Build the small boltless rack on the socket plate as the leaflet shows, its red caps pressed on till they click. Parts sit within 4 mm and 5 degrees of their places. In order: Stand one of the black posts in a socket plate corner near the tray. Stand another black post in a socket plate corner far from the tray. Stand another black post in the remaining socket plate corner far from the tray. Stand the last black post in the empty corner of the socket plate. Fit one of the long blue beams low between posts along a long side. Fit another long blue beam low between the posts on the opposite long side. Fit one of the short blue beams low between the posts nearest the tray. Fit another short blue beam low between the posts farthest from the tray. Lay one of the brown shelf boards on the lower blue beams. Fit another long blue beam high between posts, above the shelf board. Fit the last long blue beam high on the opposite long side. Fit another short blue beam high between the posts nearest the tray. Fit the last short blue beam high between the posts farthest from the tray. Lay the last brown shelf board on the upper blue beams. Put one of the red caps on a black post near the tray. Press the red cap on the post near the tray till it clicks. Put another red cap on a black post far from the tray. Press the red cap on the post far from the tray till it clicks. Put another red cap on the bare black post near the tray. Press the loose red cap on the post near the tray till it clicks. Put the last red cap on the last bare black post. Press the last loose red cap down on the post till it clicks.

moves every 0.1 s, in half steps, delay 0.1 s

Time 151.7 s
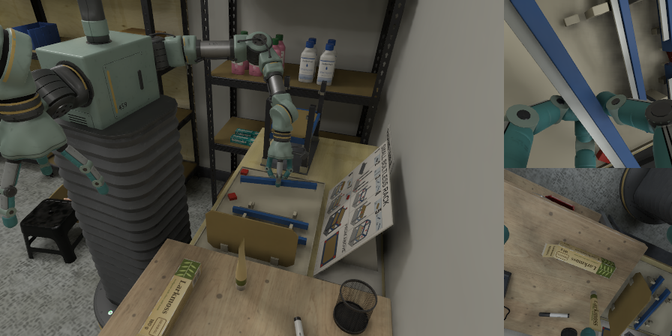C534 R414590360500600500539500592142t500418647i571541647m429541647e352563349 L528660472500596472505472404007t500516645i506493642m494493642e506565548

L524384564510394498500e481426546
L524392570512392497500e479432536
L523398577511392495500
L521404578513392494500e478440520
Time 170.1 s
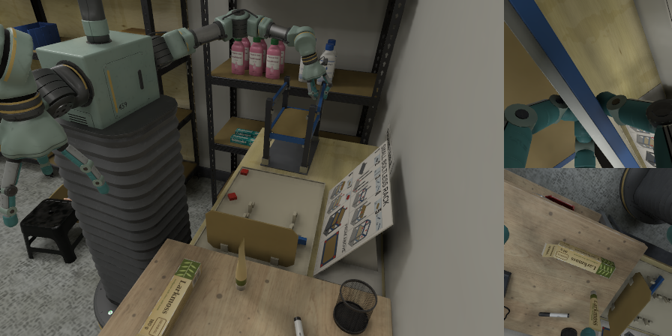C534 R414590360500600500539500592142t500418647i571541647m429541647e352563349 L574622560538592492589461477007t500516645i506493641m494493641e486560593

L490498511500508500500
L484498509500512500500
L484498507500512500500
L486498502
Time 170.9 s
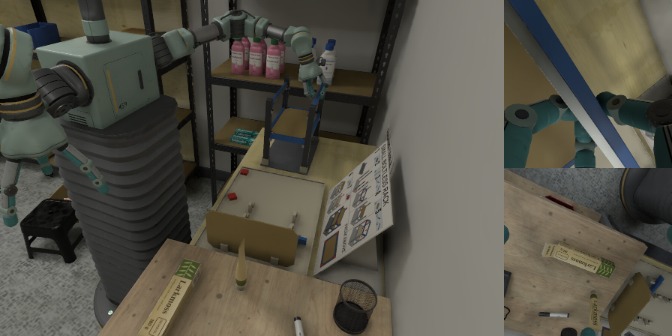C534 R414590360500600500539500592142t500418647i571541647m429541647e352563349 L571623561537592489587462470007t500516645i506493641m494493641e484561596

L497510499
L499510498
L500508500
L502506499
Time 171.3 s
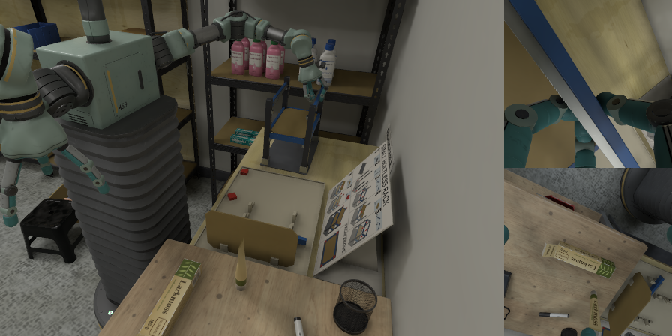C534 R414590361500600500539500592142t500418647i571541647m429541647e352563349 L571626561537592489587462470007t500516645i506493641m494493641e485562596

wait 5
L497498499
hold
hold
L497500499t500485492i490509492m510510492
Lt500497497i501503499m499503499
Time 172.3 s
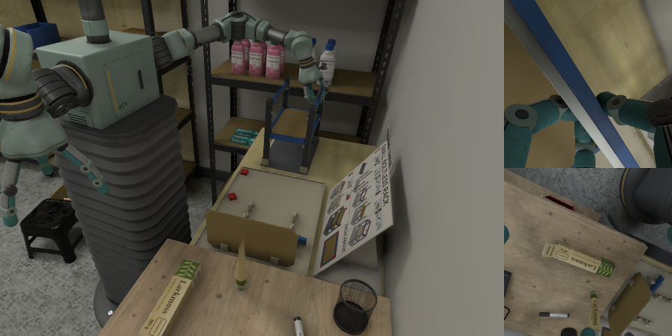C534 R414590360500600500539500592142t500418647i571541647m429541647e352563349 L571627561537592489587462470007t500516645i506493641m495493641e485562595

L498502501t500510501i515495504m484495504
Lt500514502i520492506m479492506
Lt500514503i522490506m477490506
Lt500508502i512494503m487494503
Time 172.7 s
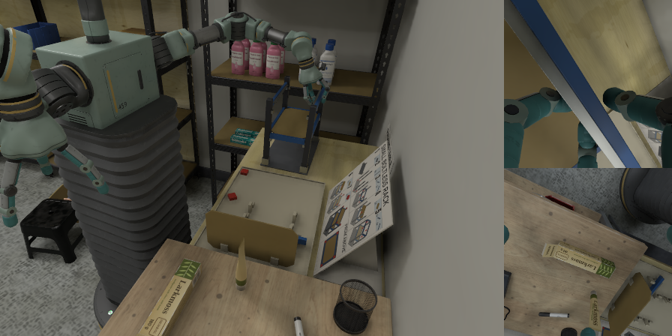C534 R414590360500600500539500592142t500418647i571541647m429541647e352563349 L572627561537592489587462470038t500529646i523487646m477487646e485562595

Lt500502500i504498500m496498500
Lm501500500
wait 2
L496496502
hold
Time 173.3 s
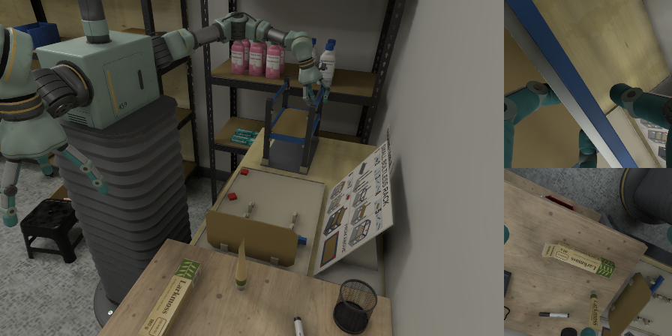C534 R414590360500600500539500592142t500418647i571541647m429541647e352563349 L571627561537592489587462470045t500531646i527485646m474485647e485562595

hold
L485472505
L475444507t500498500i498501500m502501500
L469412503501494502500t500495499i493504498m507504498
L469398490502486505500t500498500i498501500m502501500
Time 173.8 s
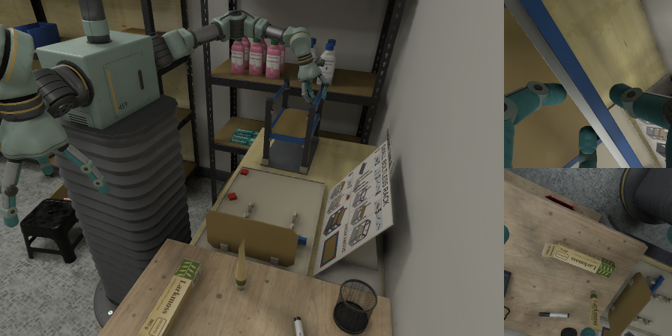C534 R414590361500600500539500592142t500418647i571541647m429541647e352563349 L568620562537592489588462471041t500529646i525486646m475486647e482560598

L471400449504470514500t500493498i492505497m509505497
L470418404504456520500t500501501i502499501m498499501
L470452367503448523500
L468484353502448523500
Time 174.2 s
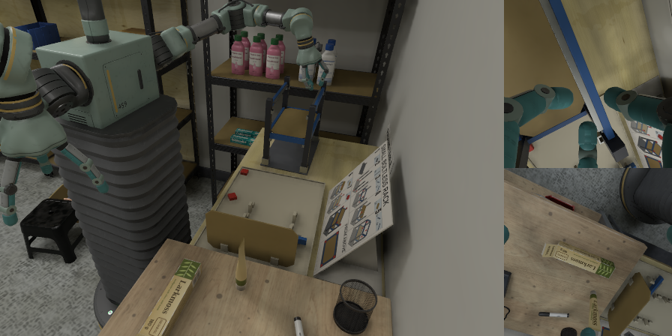C534 R414590361500600500539500592142t500418647i571541647m429541647e352563349 L563605549529596499595471492036t500527646i523487646m478487646e487549588

L464512350499450522500
L463526352498452521500
L463536357496454519500
L463542361495456518500
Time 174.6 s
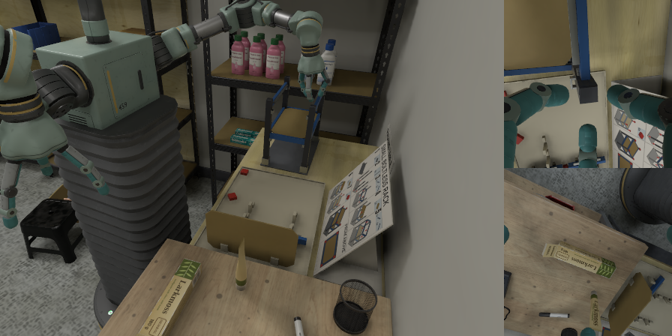C534 R414590360500600500539500592142t500418647i571541647m429541647e352563349 L558608525517598505597482518040t500528647i524486646m476486647e494546573

L463548363492456517500
L462554364492458517500
L462560366491458515500
L461564368489460516500
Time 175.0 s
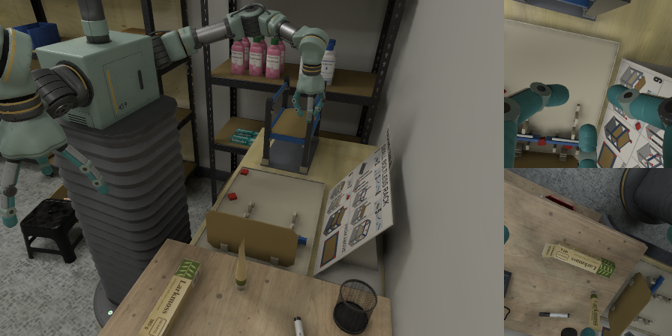C534 R414590360500600500539500592142t500418647i571541647m429541647e352563349 L550618497504600503589495546040t500528647i524486646m476486647e503551549

L462566370489460514500
L461568373488460512500e514558402
L462572375488460512500e507562403
L461576377485460511500e504568406
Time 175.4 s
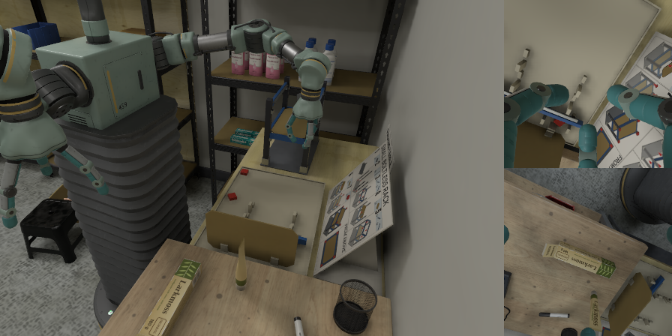C534 R414590360500600500539500592142t500418647i571541647m429541647e352563349 L544631473495600497574506567040t500528647i524486646m476486647e506561532

L463580381485460511500e498574411
L462584384484460509500
L461590388484460509500
L463596392482460508500
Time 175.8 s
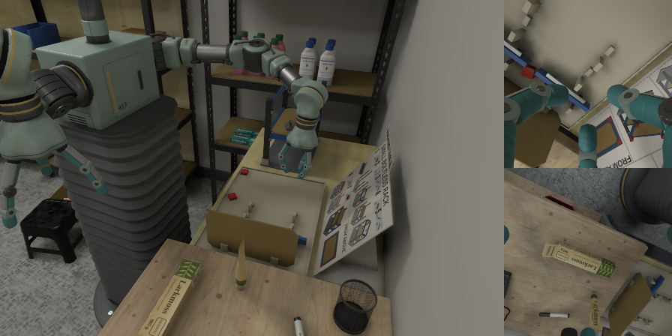C534 R414590360500600500539500592142t500418647i571541647m429541647e352563349 L538644453491599488558515580040t500528647i524486646m476486647e506571521

L465602402484462507500
L468604413483464505500
L474592437486470504500
L482574460488476503500
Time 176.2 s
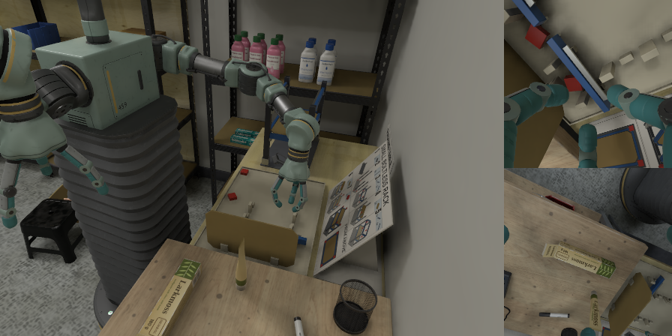C534 R414590360500600500539500592142t500418647i571541647m429541647e352563349 L532665433491596475535527590040t500528647i524486646m476486647e501590507

L492542482
L496518495
hold
hold
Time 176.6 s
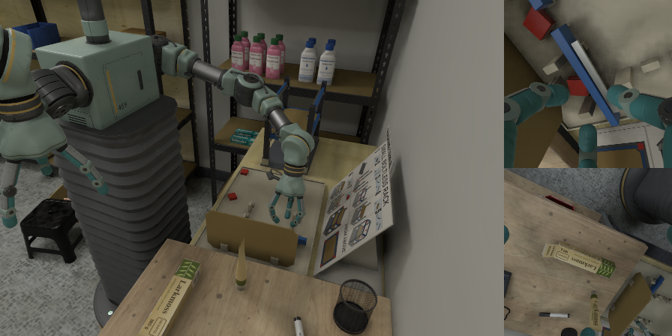C534 R414590360500600500539500592142t500418647i571541647m429541647e352563349 L531671430491596472529530591040t500528647i524486646m476486647e499594505

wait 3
L498496505
L499496507
hold
hold
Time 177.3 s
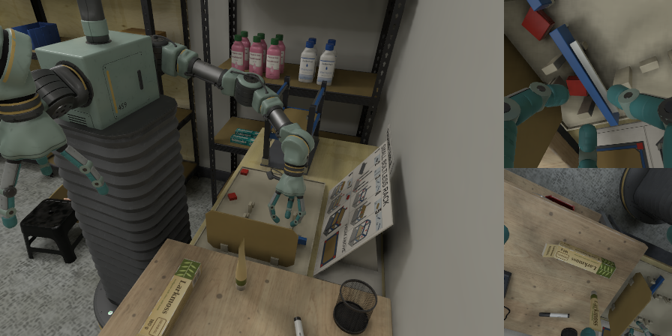C534 R414590360500600500539500592142t500418647i571541647m429541647e352563349 L531671431492596472529529591040t500528647i524486646m476486647e499594505

hold
L494516496
L493536488500498500500
L488552483
L491552484
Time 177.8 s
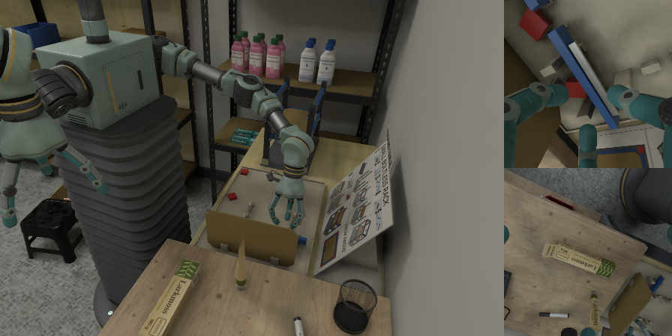C534 R414590360500600500539500592142t500418647i571541647m429541647e352563349 L531674430491596472529529591040t500528647i524486646m476486647e498596503

L493546488
L494538492
L494522496
hold
